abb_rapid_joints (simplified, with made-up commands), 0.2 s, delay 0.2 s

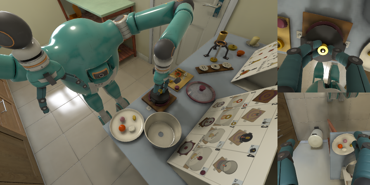R joints 22 134 40 126 -38 87 148, 303 -216 1074, 0 0 -100, 0 100 0, 126, tips 0 -75 146, 12 74 147, -12 74 147. L joints 127 65 -88 112 -74 84 -8, 463 129 935, 2 2 -100, 15 -99 -2, 11, tips 0 15 145, 12 -12 147, -12 -14 146. Torso joints 389. Base. Camera 683 -198 1422, -47 40 -79, 69 72 -5
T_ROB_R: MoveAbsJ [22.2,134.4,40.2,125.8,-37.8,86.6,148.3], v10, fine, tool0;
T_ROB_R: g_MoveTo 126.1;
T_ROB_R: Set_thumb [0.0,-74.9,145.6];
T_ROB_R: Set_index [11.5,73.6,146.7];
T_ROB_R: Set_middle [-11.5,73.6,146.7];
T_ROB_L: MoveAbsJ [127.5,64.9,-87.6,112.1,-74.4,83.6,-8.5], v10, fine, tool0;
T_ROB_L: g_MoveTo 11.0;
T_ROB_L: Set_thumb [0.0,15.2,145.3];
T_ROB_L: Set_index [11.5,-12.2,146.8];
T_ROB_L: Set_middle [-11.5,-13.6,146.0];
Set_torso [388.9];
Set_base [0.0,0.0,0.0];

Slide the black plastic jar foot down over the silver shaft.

T_ROB_L: MoveAbsJ [126.4,64.6,-88.0,112.5,-75.6,82.6,-8.1], v30, fine, tool0;
T_ROB_L: g_MoveTo 0.5;
T_ROB_L: Set_thumb [0.0,0.9,139.3];
T_ROB_L: Set_index [11.5,0.2,141.8];
T_ROB_L: Set_middle [-11.5,-0.4,140.8];
Set_base [0.0,0.1,0.0];
